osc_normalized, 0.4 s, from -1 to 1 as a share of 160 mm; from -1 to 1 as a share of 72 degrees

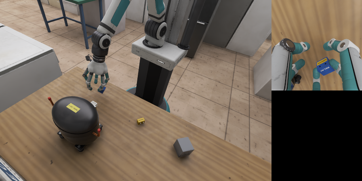R 552 -61 75, 26 -1 -96, -41 90 -12, 60, tips 0 -38 147, 35 -12 146, 23 31 147, -23 30 146, -35 -12 147. Base. Camera 925 414 635, -61 -35 -71, -58 81 9

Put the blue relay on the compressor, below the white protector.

[0.061, 0.194, 0.026, 0.146, -0.114, -0.405, 0.43, 0.000, 0.000, 0.000, 0.000, 0.000, 0.000, -0.008, 0.000, 0.000, 0.000, 0.000, 0.000, 0.000, 0.000, 0.000, 0.000, 0.000, 0.000]
